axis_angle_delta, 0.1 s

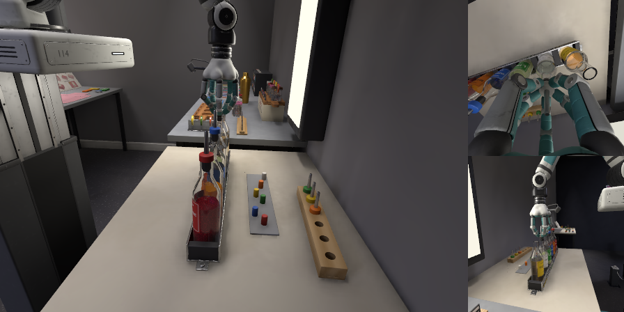R 437 220 232, 0 0 -100, 88 47 0, 20, tips 0 -19 146, 20 -7 146, 11 15 147, -9 13 146, -15 -6 146. Base. Camera 625 -525 401, -17 91 -39, 98 20 4

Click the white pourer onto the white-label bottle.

position: 0.0 0.0 -0.5; rotation: 0.65 -0.76 0.07 0.1; gripper: 0.6; thumb: 0.0 1.5 -0.8; index: -1.9 0.8 -1.1; middle: -0.8 -2.0 -1.2; ring: 0.9 -1.3 -0.9; little: 2.0 0.3 -1.2
base: 0.0 0.0 0.0
